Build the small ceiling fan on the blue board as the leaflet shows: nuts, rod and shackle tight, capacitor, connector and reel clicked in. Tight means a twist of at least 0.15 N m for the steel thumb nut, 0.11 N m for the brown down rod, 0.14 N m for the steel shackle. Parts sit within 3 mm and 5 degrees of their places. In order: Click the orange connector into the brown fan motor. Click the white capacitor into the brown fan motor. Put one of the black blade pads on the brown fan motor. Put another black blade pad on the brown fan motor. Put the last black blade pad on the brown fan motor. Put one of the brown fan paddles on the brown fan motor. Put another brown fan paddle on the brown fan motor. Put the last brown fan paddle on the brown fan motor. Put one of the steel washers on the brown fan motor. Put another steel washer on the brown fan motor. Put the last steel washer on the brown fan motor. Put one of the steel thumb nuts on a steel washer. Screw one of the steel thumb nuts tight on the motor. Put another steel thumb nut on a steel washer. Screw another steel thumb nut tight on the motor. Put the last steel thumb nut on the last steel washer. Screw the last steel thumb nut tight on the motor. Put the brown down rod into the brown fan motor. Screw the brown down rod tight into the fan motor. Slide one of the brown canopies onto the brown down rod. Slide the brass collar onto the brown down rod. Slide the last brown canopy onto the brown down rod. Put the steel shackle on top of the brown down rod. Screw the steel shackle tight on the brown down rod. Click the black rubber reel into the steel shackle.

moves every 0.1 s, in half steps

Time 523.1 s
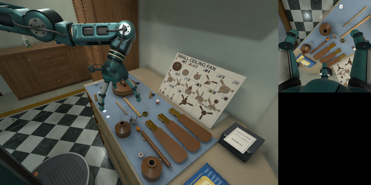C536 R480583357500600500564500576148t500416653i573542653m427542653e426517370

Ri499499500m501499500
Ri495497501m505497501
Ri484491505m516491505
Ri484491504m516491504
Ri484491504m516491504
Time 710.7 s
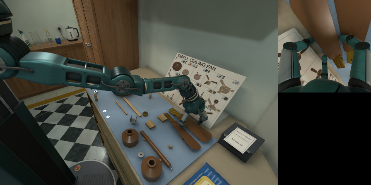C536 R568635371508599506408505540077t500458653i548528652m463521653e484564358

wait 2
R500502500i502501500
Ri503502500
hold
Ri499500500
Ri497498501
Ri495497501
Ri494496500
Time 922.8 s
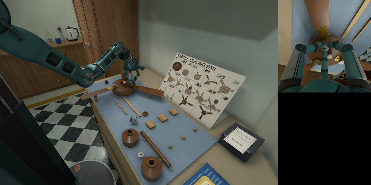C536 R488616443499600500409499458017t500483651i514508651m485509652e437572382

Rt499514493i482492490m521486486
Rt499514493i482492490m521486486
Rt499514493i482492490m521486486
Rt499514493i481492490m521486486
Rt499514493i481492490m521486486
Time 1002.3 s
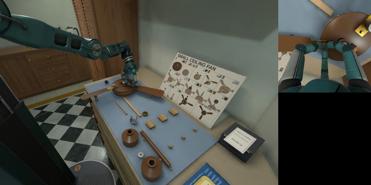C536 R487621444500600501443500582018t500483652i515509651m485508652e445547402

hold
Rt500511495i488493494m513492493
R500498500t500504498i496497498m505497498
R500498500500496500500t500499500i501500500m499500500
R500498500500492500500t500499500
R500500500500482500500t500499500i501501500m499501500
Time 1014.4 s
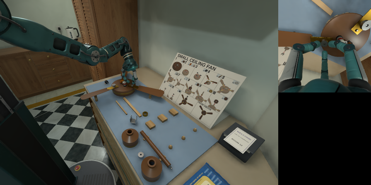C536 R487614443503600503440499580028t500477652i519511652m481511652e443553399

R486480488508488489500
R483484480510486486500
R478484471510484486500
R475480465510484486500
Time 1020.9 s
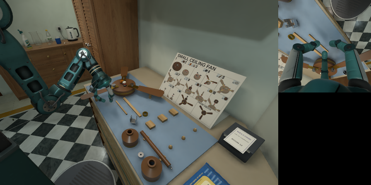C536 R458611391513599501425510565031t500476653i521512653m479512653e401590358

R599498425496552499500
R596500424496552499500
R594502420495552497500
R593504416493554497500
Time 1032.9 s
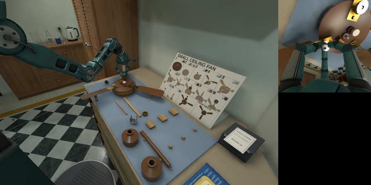C536 R470616470498600494429494430017t500484651i516509651m486508651e428581407

R498512498501498492500t501520489i472483480m526490484
R498514500t501519489i472483479m526490484
R498510500500500498500t501519489m526490484
R500506500t501519489i472483479m526490484
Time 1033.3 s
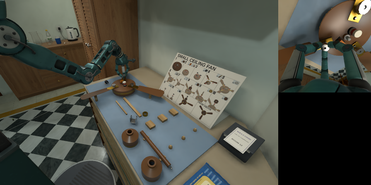C536 R470619470503600494429498429017t500484651i516509651m486508651e426583406

Rt501520489i471483479m526490484
Rt501520489i471482479m526490484
Rt501520489i472483479m526490484
Rt501520489i472483479m526490484
Rt501520489i472483480m526490484
Rt501519489i472483479m526490484
Rt501519489i472483479m526491484
Rt501519489i472483479m526491484
Rt501520489i471482478m526490484
R500502500t501520489i471482478m526490484
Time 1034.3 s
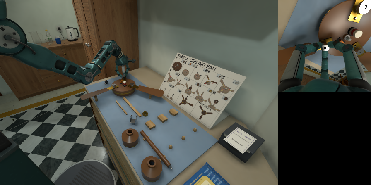C536 R470619470503600494429498429017t500484651i516509651m486508651e426583406

R500504500t501520489i472483479m526490484
R500506500t501520489i472483479m526491484
R500508500500502498500t501520489i472483479m526491484
R500506500500534498500t501519489i472483479m526491484
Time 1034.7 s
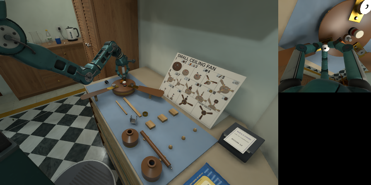C536 R470620470503600494429498430017t500484651i516509651m486508651e426583406

R500504500500572500500t501519489i472483479m526491484
R502504500500596500500t501520489i471482478m526491484
R502506500500602500500t501520489i470482478m526491484
R502504500498602500500t501520489i471482479m526490484
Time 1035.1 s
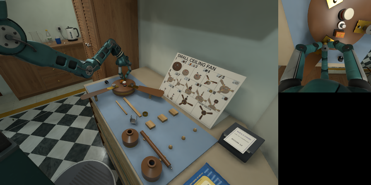C536 R470620470499600494401498483017t500484651i515509651m486508651e426577413

R502504500498602500500t501520489i471482479m526491484
R502504500498602498500t501520489i471482479m526491484
R502504500498596498500t501520489i471482479m526491484
R502504498498568498500t501520489i471482479m526491484
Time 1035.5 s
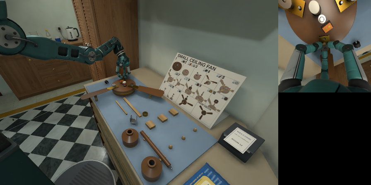C536 R471620470495600496419499559017t500484651i516509651m486508651e430562422

Rt501520489i471482479m526491485
R500504498500508500500t501520489i471482479m526491485
Rt501520489i471482479m526491485
Rt501520488i471482478m526491484
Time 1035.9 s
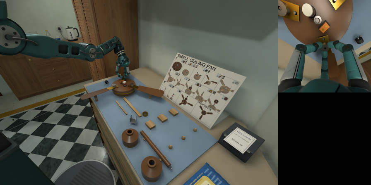C536 R471620470495600496424499565017t500484651i516509651m486508651e431558424

Rt501518490i474484481m523490486
Rt501509496i487492493m511496495
Rt500499500i500500501m500500501
Rt500499500i501500500m499500500
Rt500499500i501501500m499501500
Rt500498500i501501499m499501499
Rt500496500i503502500m498501500
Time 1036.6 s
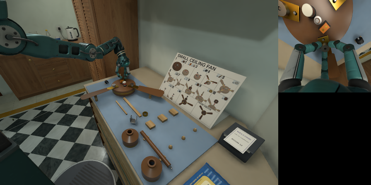C536 R471621469495600496424499565023t500481652i518510652m483510652e431558424

Ri503502500m498501500
Ri501501500m498501500
hold
Rt500498500i501500500m498501500
Rm498501501
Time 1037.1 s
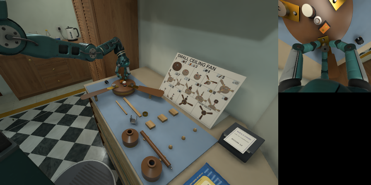C536 R471621469495600496424499565029t500477652i520512652m480511652e431558424

Rt500498501i501501501
R500498502502496498500
R498496500503492495500
R496496499505474495500m499500500
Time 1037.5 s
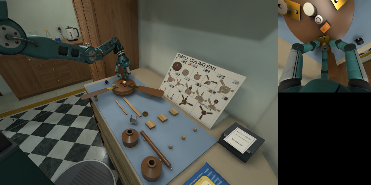C536 R471620470497600498421499561032t500475653i521512653m479512652e430561423

R496496499505448495500
R498496498503430495500
R500498498502424498500
R500500498500422500500
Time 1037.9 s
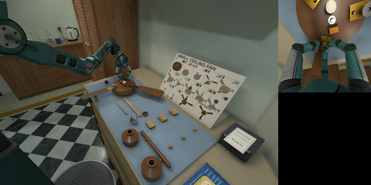C536 R470619469500600499402500521033t500475653i521512653m479512652e425575415

R502502500500420502500
R500502500500420502500
R500500498500420500500
R500500498502420500500
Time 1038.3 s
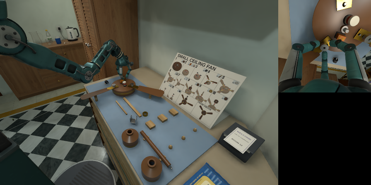C536 R470620469500600499410499456033t500475653i521512653m479512652e425582408

R500500500502420500500
R502500500500442500500
hold
hold
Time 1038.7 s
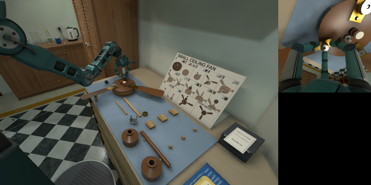C536 R470620469500600499429500429033t500475653i521512653m479512652e426585404

hold
R500500498502502500500t500502500i499499500m501500500
R500500498502504500500t500505500i495497500m504498500
R500500500500504500500t500505500
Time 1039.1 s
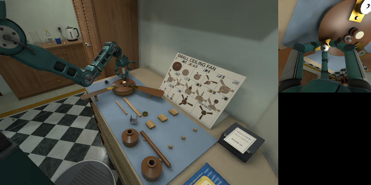C536 R470619469500600500428500430029t500478653i520512653m480512652e426585404

R500500500500506500500t500506500i495497500m504498500
R500500500500510500500i496498500m504498500
R498502500500518500500t500503499i497498499m503498499
R498502498498554502500t500509495i489494493m511494494
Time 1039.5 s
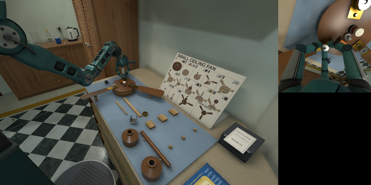C536 R470620469500600500420500440021t500481653i516509653m483510652e426585404

R498502498498590502500t500514492i482489488m517490489
R498502502500608500500i484491490m516491491
R498500502500614498500t500516492i481489489m519489489
R498498502500614498500t500519490i477487485m523487485
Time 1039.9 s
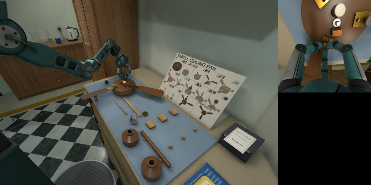C536 R470620469499600500400499504018t500483652i514508651m484509651e425578412

R498500502498612498500t500520489i476486484m524486484
R498498502498602500500
R499498504500592500500
R500498502500572500500
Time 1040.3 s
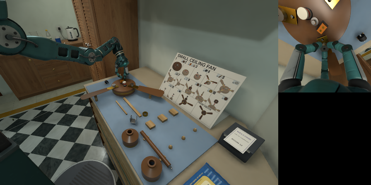C536 R470620469500600500430500571017t500483651i514508651m484509651e429563422

R500498502498538500500
R500498502498512500500
R502498502500502500500
hold
Rt500511494i486492492m514492492
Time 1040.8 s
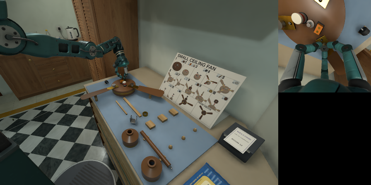C536 R470620469500600500443500582017t500483651i514508651m484509651e431556425

R502498502500498500500t500501500i498499500m502499500
R500496502500494500500t500499500i501500500m499500500
R500496500500488500500t500499500i501500500m499501500
R500498500500468500500t500499499i501501499m499501499
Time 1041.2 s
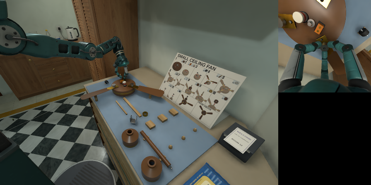C536 R470620469500600500440500580021t500481652i516509652m483510652e431558424

R500500502502434500500t500498499i501501499m498501499
R500500500502404500500t500497499i502501499m497502500
R500500498500392500500i502501499m499501500
R499502496500390500500t500499500
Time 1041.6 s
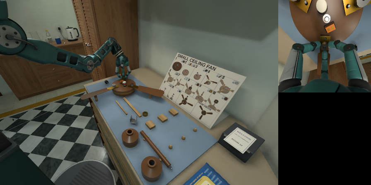C536 R470619470500600500408499539026t500478651i518510651m481511651e426573416

R500502498500388500500i502501500
R500500498500388500500t500499501i502501501m499501501
R502500498500388500500t500498501i502501501
R502500498502404498500m498501501
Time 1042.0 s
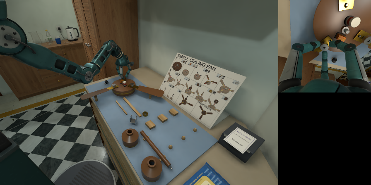C536 R470620469499600499414499450030t500477652i520512652m480512652e425583406

R502500500502446498500i501501501
hold
hold
hold
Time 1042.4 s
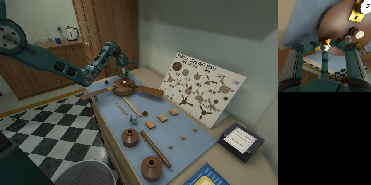C536 R470619469501600500428500431032t500476652i521512653m479512652e426585404

hold
hold
R498500498
hold
hold
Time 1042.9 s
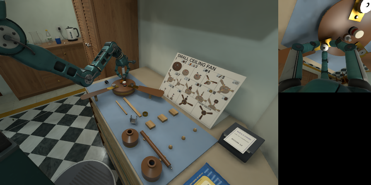C536 R470620469500600500428500431032t500476652i521512653m479512652e426585404

hold
R500500500500502502500t500504500i496498500m503498500
R500500500500504502500i495497500m504498500
R502500500500504500500t500504500m504498500
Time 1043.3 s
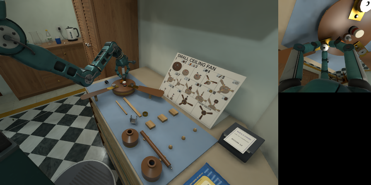C536 R470620469500600500426500432025t500479652i518510653m482511652e426585404

R500500500500504500500t500499500i495497500m504498500
R500500500500508500500t500501500i499499500m501500500
R500502500500520500500t500507497i491495495m508495496
R498502500500554500500t500515493i482490489m517490490
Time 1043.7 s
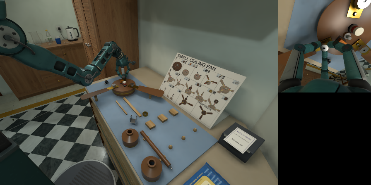C536 R470620469499600500419500442020t500481652i515509652m484509652e426585404

R498502500498590500500t500514493m517490490
R498500502498608500500t500516492i481489488m519489488
R498500500500610498500t500517492i479488486m522487486
R498500500500612498500t500519490i476486483m524486483
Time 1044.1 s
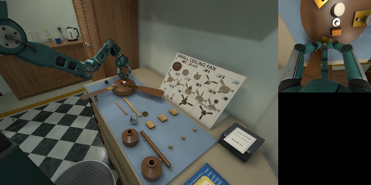C536 R470620469500600501401500515018t500482651i514508651m485509651e425578412

R498500502498610500500t500521489i474485481m527485481
R498498502498602500500
R500498502498594500500
R500498500498570500500
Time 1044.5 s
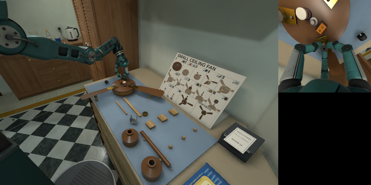C536 R470620469500600500436500577017t500482651i514508651m485509651e430562422

R500498500500534500500
R500498500500510500500t500518491i477487485m524486484
Rt500514493i482490489m519489488
Ri482490489
